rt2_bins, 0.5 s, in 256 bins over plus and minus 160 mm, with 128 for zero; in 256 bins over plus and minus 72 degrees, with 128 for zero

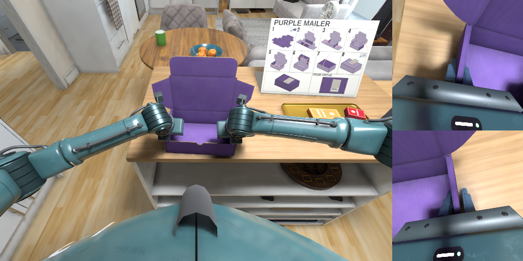R 522 -129 881, 54 -10 -83, -3 -99 10, 22. L 533 93 880, 55 -3 -84, -6 -100 -1, 9. Base. Head 0 49. Camera 101 0 1368, 67 0 -75, 0 -100 0

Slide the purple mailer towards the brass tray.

0 128 128 124 128 128 128 223 128 128 128 128 128 128 239 128 128 128 128 128
